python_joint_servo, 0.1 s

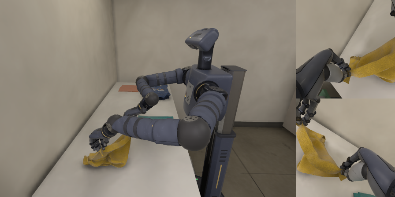R joints 81 2 -92 107 39 -109 110, 464 78 974, 13 -2 -99, 97 -21 13, 0, tips 14 40 124, 23 52 126, 7 52 126, -13 47 122, -28 49 110. L joints 99 64 -111 103 89 -32 2, 573 252 973, 11 -8 -99, -79 60 -13, 0, tips 15 -39 125, 21 -52 126, 6 -53 126, -13 -46 122, -28 -49 109. Torso joints 708. Base. Camera 355 900 1487, 0 -93 -38, -100 0 0
right.servo_j([1.414, 0.032, -1.610, 1.865, 0.688, -1.897, 1.927])
right.gripper.move(0.000)
right.move_thumb(0.014, 0.040, 0.124)
right.move_index(0.023, 0.052, 0.126)
right.move_middle(0.007, 0.052, 0.126)
right.move_ring(-0.013, 0.047, 0.122)
right.move_little(-0.028, 0.049, 0.110)
left.servo_j([1.729, 1.115, -1.943, 1.802, 1.554, -0.554, 0.038])
left.gripper.move(0.000)
left.move_thumb(0.015, -0.039, 0.125)
left.move_index(0.021, -0.052, 0.126)
left.move_middle(0.006, -0.053, 0.126)
left.move_ring(-0.013, -0.046, 0.122)
left.move_little(-0.028, -0.049, 0.109)
torso.move(0.708)
base.move(0.000, 0.000, 0.000)

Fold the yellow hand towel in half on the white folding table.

right.servo_j([1.605, 0.116, -1.649, 1.958, 0.823, -1.830, 1.937])
right.move_thumb(0.021, 0.085, 0.096)
right.move_index(0.018, 0.024, 0.111)
right.move_middle(0.005, 0.038, 0.118)
right.move_little(-0.028, 0.050, 0.110)
left.servo_j([1.828, 1.167, -1.932, 1.963, 1.275, -0.653, 0.467])
left.move_thumb(0.022, -0.086, 0.096)
left.move_index(0.018, -0.025, 0.111)
left.move_middle(0.005, -0.038, 0.118)
left.move_ring(-0.013, -0.047, 0.122)
torso.move(0.706)
